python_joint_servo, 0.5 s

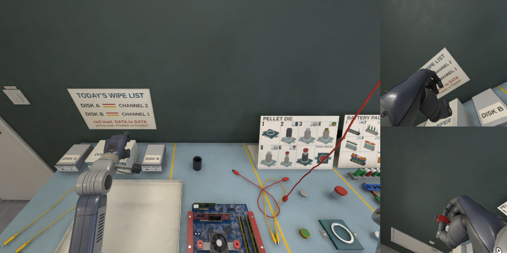R joints 60 79 2 72 105 -90 69, 431 -403 671, 18 97 19, 98 -18 -1, 5, tips 18 32 107, 19 60 108, 6 45 63, -10 43 56, -22 42 51. L joints 48 11 -39 117 8 -46 1, 560 267 240, 67 6 -74, -74 -6 -67, 15, tips 17 -25 106, 17 -68 107, 6 -43 75, -10 -40 66, -21 -39 60. Torso joints 656. Base. Head 0 37. Camera 120 -1 681, 79 0 -61, 0 -100 0
right.servo_j([1.054, 1.372, 0.027, 1.259, 1.827, -1.570, 1.203])
right.gripper.move(0.005)
right.move_thumb(0.018, 0.032, 0.107)
right.move_index(0.019, 0.060, 0.108)
right.move_middle(0.006, 0.045, 0.063)
right.move_ring(-0.010, 0.043, 0.056)
right.move_little(-0.022, 0.042, 0.051)
left.servo_j([0.835, 0.201, -0.688, 2.034, 0.132, -0.804, 0.021])
left.gripper.move(0.015)
left.move_thumb(0.017, -0.025, 0.106)
left.move_index(0.017, -0.068, 0.107)
left.move_middle(0.006, -0.043, 0.075)
left.move_ring(-0.010, -0.040, 0.066)
left.move_little(-0.021, -0.039, 0.060)
torso.move(0.656)
base.move(0.000, 0.000, 0.000)
head.move(0.002, 0.651)

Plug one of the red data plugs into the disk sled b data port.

right.gripper.move(0.000)
right.move_thumb(0.019, 0.036, 0.105)
right.move_index(0.020, 0.053, 0.104)
right.move_middle(0.006, 0.044, 0.063)
right.move_ring(-0.011, 0.042, 0.056)
right.move_little(-0.021, 0.041, 0.051)
left.gripper.move(0.016)
left.move_index(0.017, -0.069, 0.107)
left.move_ring(-0.010, -0.040, 0.067)
